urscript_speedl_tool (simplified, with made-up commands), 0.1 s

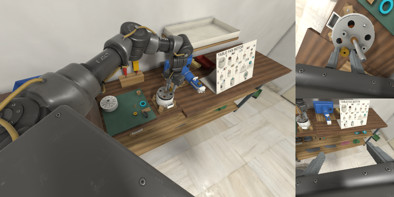R 535 272 56, 4 56 83, 91 -35 20, 110. L 149 568 530, 0 100 0, -73 0 69, 29. Base. Head 33 52. Camera 713, 0 79 62, 100 0 0

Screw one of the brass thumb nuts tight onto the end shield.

right: speedl(in_tool([0.000, 0.000, 0.000, 0.00, 0.00, 0.00]), a=5)
right: rq_move(0)
left: speedl(in_tool([0.000, 0.000, 0.000, 0.00, 0.00, 0.00]), a=5)
left: rq_move(189)
set_base([0.000, 0.000, 0.00])
set_head([0.00, 0.00])
